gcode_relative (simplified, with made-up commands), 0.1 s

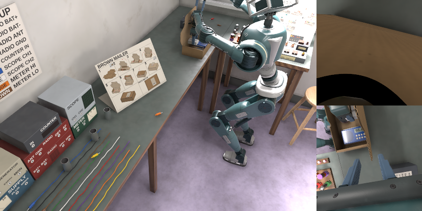R 568 -317 238, -1 35 -94, 100 4 0, 40. L 507 -123 74, 0 -1 -100, 3 -100 1, 44. Base. Camera -100 1553 1083, 35 -63 -69, -88 -48 0

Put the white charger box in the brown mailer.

T2 G91 G1 X-0.7 Y0.0 Z-9.2 A0.0 B0.0 C0.0 S34.2
